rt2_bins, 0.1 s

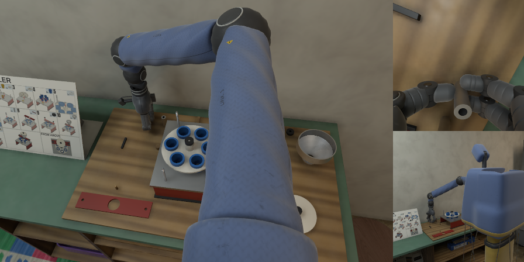R 860 46 26, 0 0 -100, 99 17 0, 4, tips 0 -15 158, 15 11 160, -15 12 160. Camera 141 -215 907, 61 6 -79, 4 -100 -4

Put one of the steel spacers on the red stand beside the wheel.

0 128 128 131 128 128 128 255 128 128 128 128 128 128 128 128 128
